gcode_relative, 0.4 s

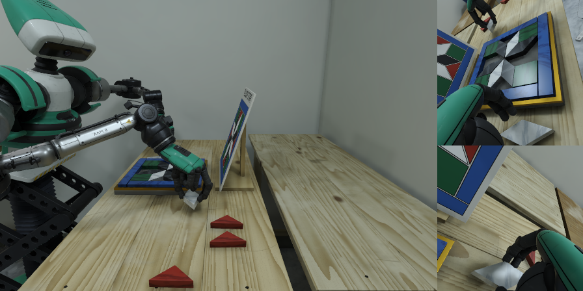R 580 -286 845, 1 -1 -100, 98 -19 1, 33, tips 15 24 124, 24 72 125, 7 72 125, -10 41 58, -21 40 52. L 418 105 844, 0 1 -100, -50 87 1, 43, tips 15 -18 124, 24 -76 125, 6 -76 126, -10 -40 66, -22 -39 60. Base. Camera 652 -926 1155, -1 96 -27, 100 1 0

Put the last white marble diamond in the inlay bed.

T1 G91 G1 X-15.3 Y61.5 Z23.0 A-1.8 B-0.5 C17.3 S18.4
T1 M100 (ring) 0.4 1.0 -1.1
T1 M100 (little) -0.5 1.3 -0.5
T2 G91 G1 X0.0 Y0.0 Z0.0 A0.0 B0.0 C0.0 S43.4
